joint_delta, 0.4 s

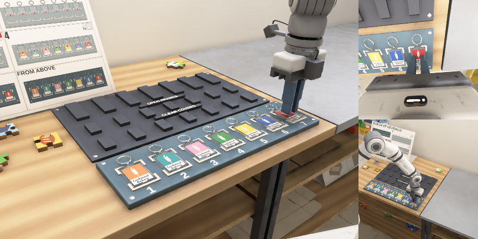R joints 22 41 107 0 32 -43, 541 -191 20, 0 0 -100, 36 -93 0, 10. Torso joints 483. Camera 0 197 317, 85 -23 -47, -24 -97 2

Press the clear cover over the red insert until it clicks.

R500516497498487501500
